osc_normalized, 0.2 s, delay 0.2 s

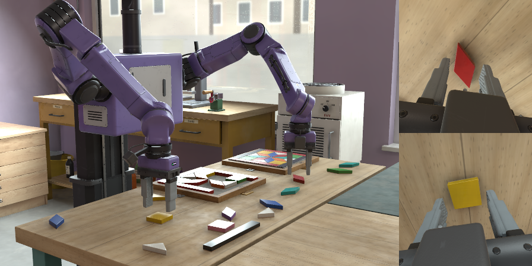R 441 -326 43, 0 0 -100, 100 7 0, 60. L 555 207 37, 0 0 -100, -88 -48 0, 46. Base. Camera 1298 -1292 445, -59 79 -17, 80 60 -1

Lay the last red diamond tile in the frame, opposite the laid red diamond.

[0.000, 0.000, 0.000, 0.000, 0.000, 0.000, -0.28, 0.001, 0.000, -0.083, 0.000, 0.000, 0.000, 0.03, 0.000, 0.000, 0.000]
